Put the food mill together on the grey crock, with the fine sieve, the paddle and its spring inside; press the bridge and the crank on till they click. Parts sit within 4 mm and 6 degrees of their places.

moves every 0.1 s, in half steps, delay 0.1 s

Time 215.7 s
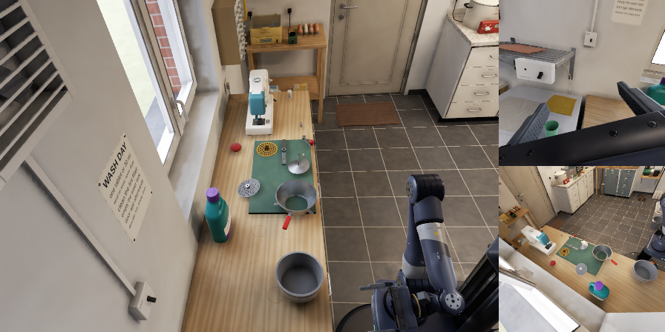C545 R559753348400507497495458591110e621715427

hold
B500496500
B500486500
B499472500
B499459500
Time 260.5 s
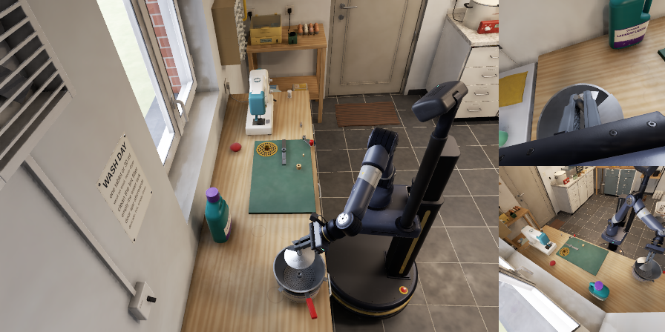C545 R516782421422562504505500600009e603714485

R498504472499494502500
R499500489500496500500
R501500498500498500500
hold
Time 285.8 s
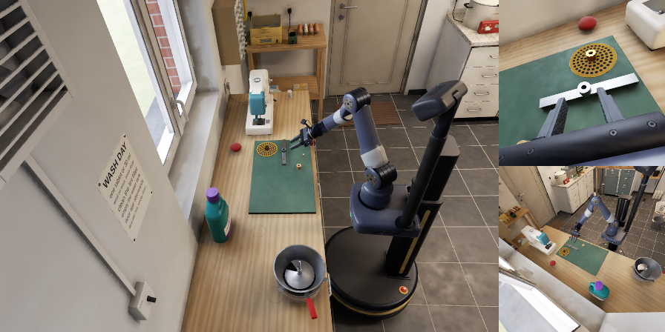C545 R527823614418557505506500600048e599722567

R501498498
hold
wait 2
R500498497
R500498494
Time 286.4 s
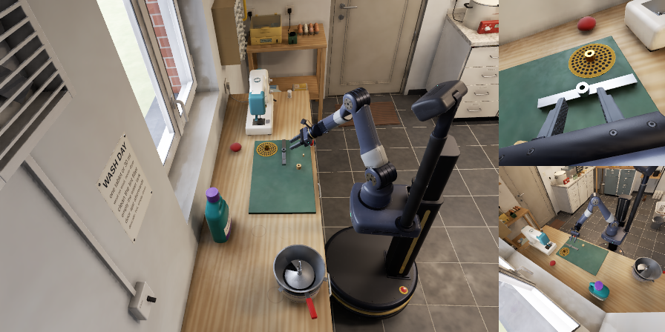C545 R527823614418557505506500600048e599722567

hold
R501500498
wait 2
R492506501
R480512501
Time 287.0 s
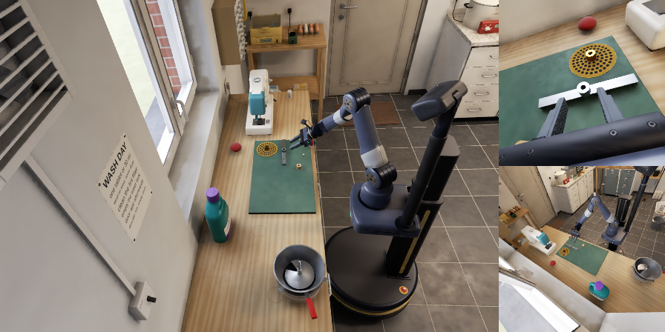C545 R527823614418557505506500600048e599722567

R469520502
R462526504
R463528502
R469522502
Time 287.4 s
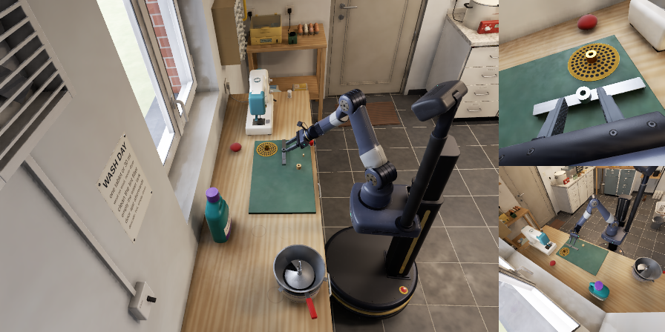C545 R520828614418557505506500600048e593727571

R479514500
R487508499
R496504499
R498500499
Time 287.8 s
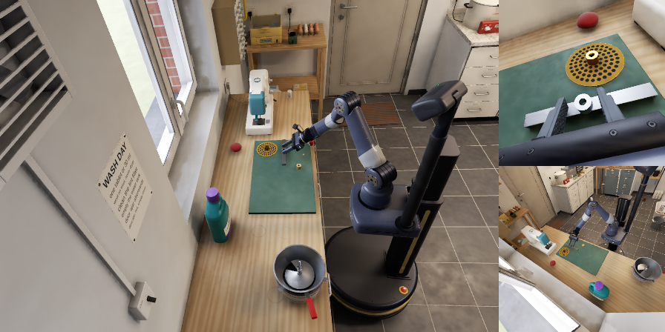C545 R515831615418557505506500600048e590729572

hold
R501498498500500500460
R501500498500500500460
R501500498499500502460
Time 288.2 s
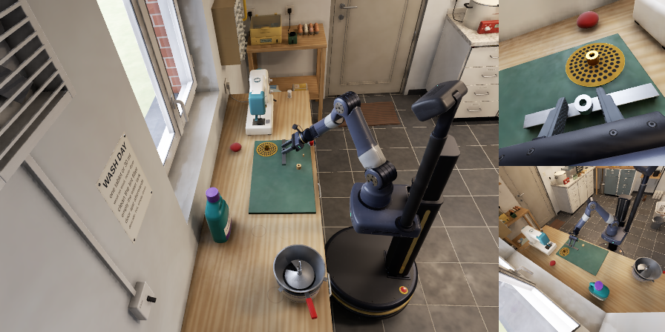C545 R515831615418557505506500600038e590729572

R501498498499500502462
R500498500500500500500
hold
hold
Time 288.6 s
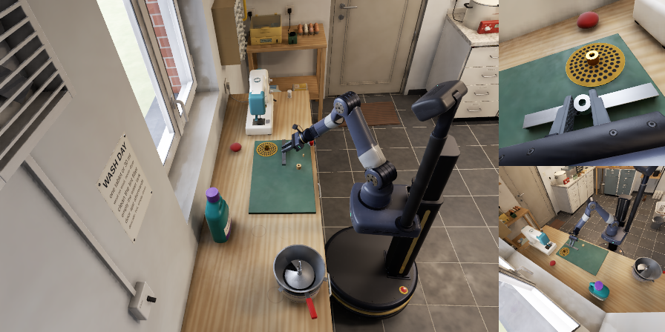C545 R515831615418557505506501600025e590729572

hold
R501492498
R501482498
R503470500
R501458498
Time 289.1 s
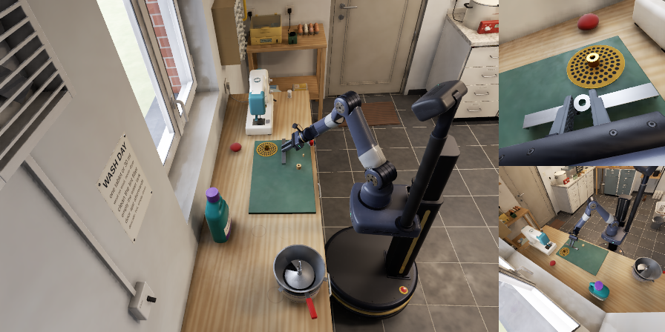C545 R515828615418557505506501600025e591727570

R501448490500498500500
R500446476500496500500
R501450456500492500500
R500458436500488500500
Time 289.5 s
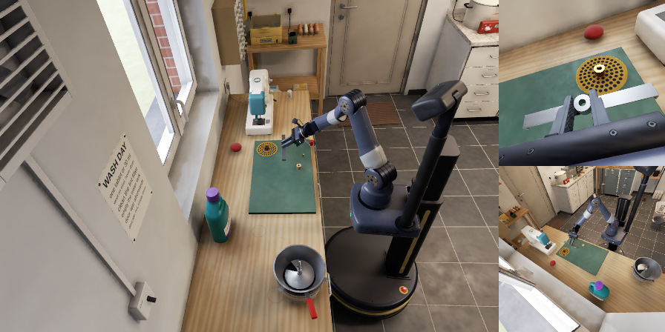C545 R515817610418557502503501600025e595721563

R500468415500484500500
R499476398500480500500
R500480391500478500500
R501482387500476500500
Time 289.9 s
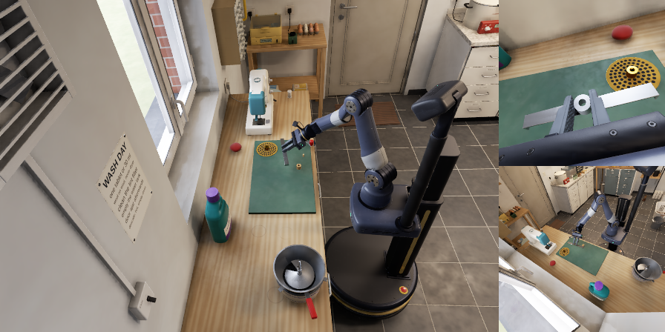C545 R515812592418557493492500600025e597716555

R501482384500476500500
R501482384499478502500
R500484388499478502500
R501484387500476500500
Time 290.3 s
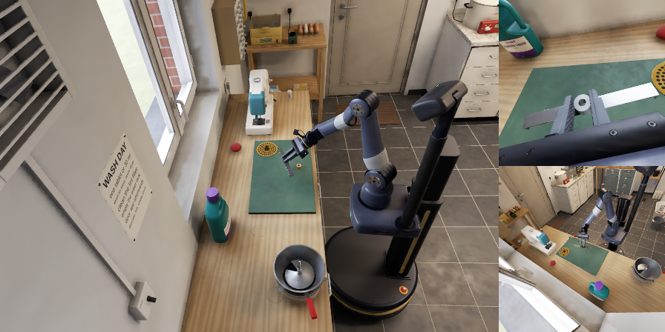C545 R515808564421557478473500596025e601710541

R501484387500476500500
R501482387500478500500
R502482385498478499500
R502482385497478500500
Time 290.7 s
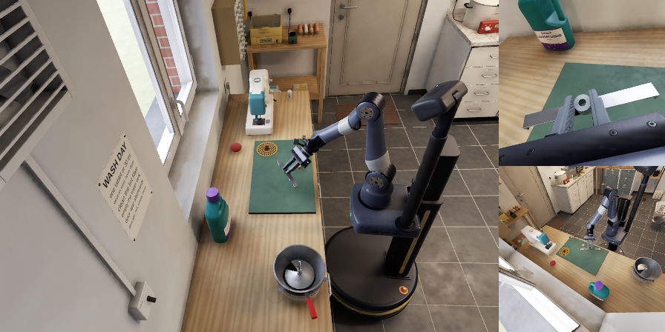C545 R515805542425557467459500591025e604708534

R501484389499478502500
R501484387500476500500
R503482388500476500500
R503482388500478500500
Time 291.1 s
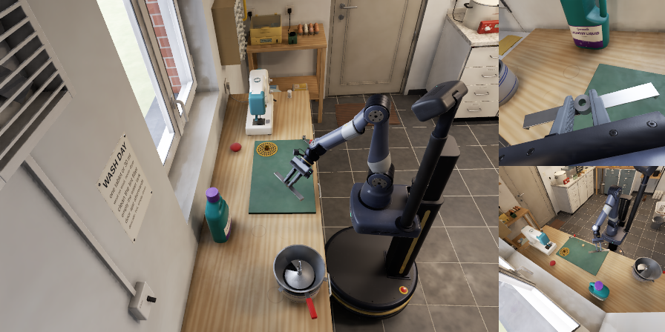C545 R516801514433557453443500582025e609706525

R502484385499478502500
R503484388499478502500
R503482388498476499500
R503482388498476499500
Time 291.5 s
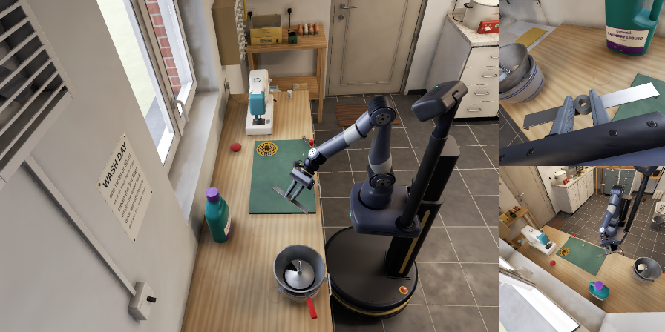C545 R516798489442558443430500572025e610705520

R501482389500478500500
R501482389499478502500
R501482389499478502500
R503484388500478500500
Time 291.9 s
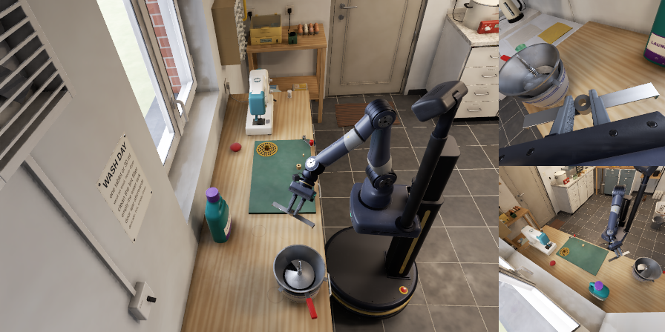C545 R517795468450557435420500561025e609706517

R503484388500478500500
R503482391498478499500
R503482391497478500500
R501482389499478502500
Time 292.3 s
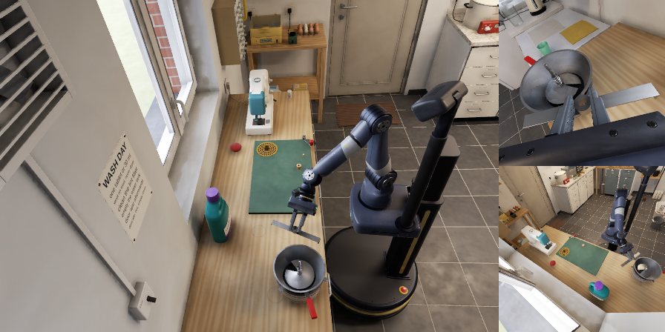C545 R518792444462558428412500547025e603707512

R501484392500478500500
R503484396500478500500
R503486412497482500500
R501486429497486500500
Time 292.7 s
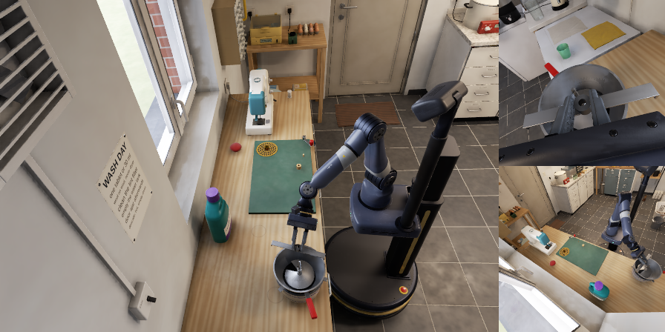C545 R518788418475558422405500530025e594711501

R501490453500490500500
R502494473500494500500
R502496489
hold
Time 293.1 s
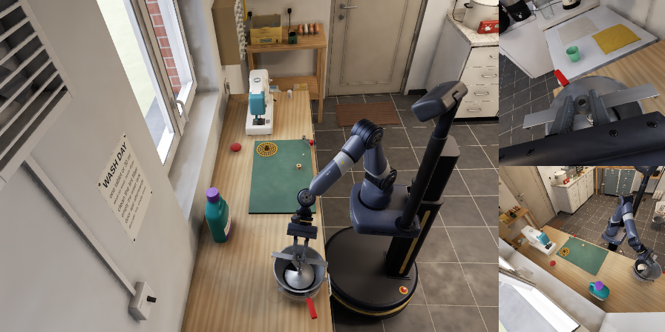C545 R519787411479558421403500526025e592713498

hold
R500498503
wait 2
R502498504
R500498506
hold
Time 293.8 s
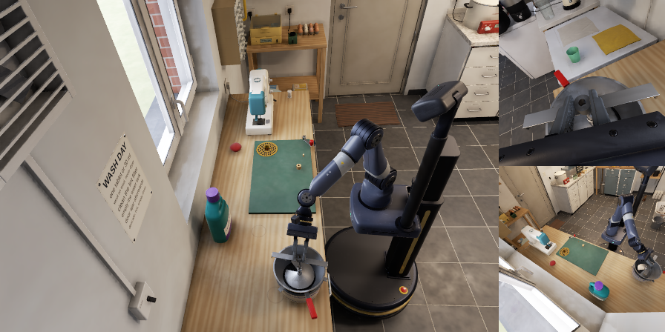C545 R519787411479558421403500526025e592713498

hold
hold
R502500501
R502504501499500502500
R502510501497500500500
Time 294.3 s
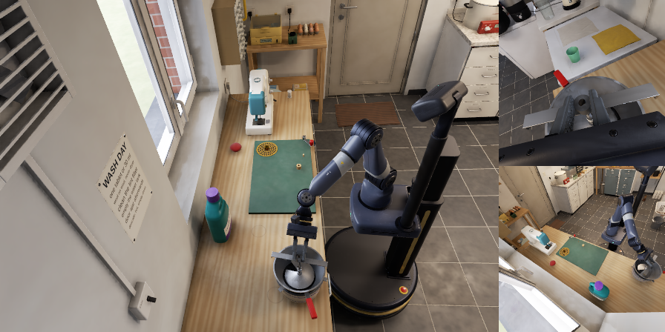C545 R518788411479557421403500526025e592713498

R500514500497500500500
R502516501
R503518503
R503522503
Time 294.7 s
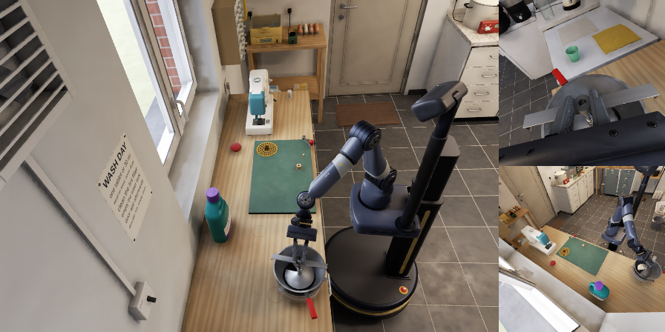C545 R518792411479556420403500526025e590714497

R502528501
R502528501
R502526501
R500526503
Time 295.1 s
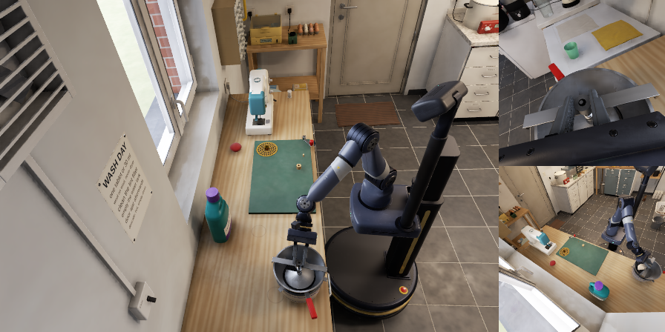C545 R518797411479556420403500526025e588715496

R500522503
R503518503
R503518503
R502514501
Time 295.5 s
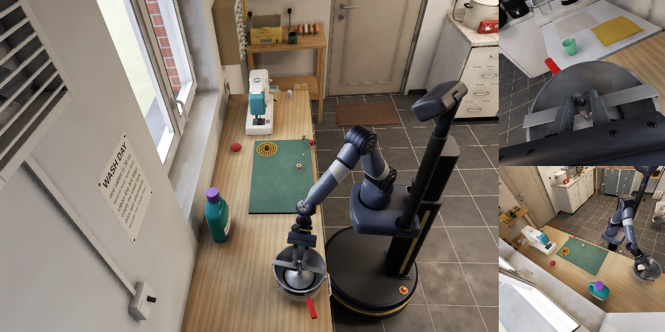C545 R518802411479556420403500526025e586717494

R502516501
hold
hold
hold
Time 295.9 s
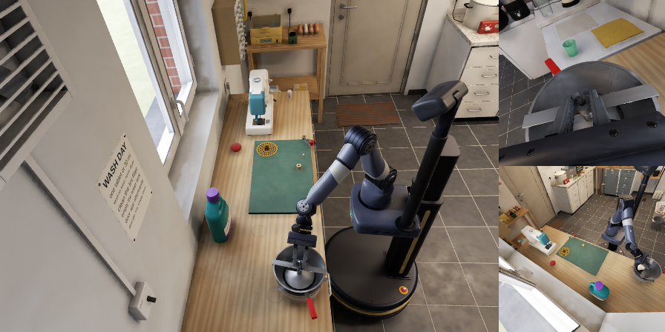C545 R518802411478555419403500526025e586717494

R502506501
R502496501
R502494501
hold
hold
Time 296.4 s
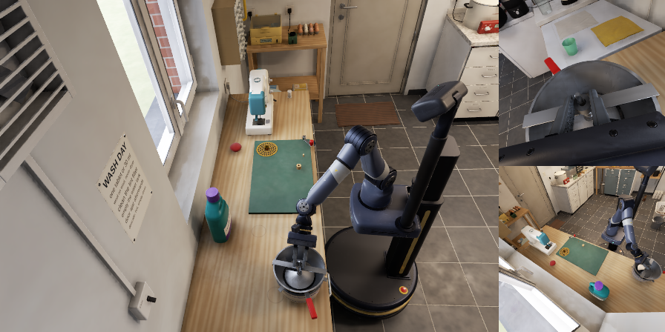C545 R518802411479557420403500526025e586717494

R502494501497500500522
hold
R500498503500500500500
hold
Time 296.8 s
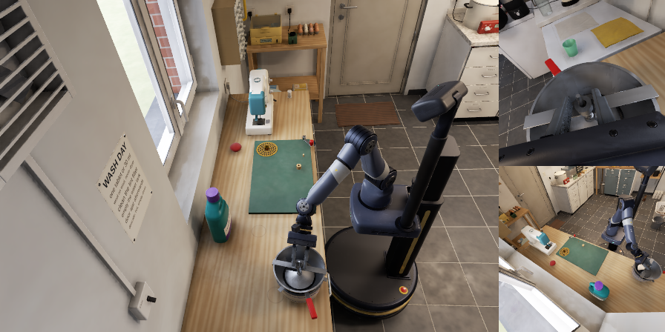C545 R518801411479556420403500526042e586717494

R502500501
hold
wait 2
R503492508
R504486514
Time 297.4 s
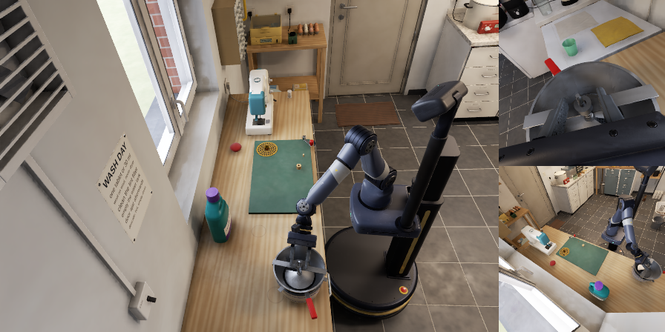C545 R518801411479556420403500526047e586717494

R507478525
R511472536500502500497
R513470554500504500500
R514472569500508500500
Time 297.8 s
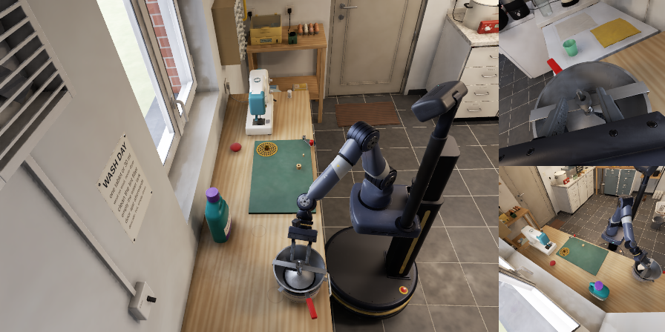C545 R520797416478556420404500527047e590714498

R516480585500512500500
R519488597500516500500
R520496605500520500500
R518502609500522500500
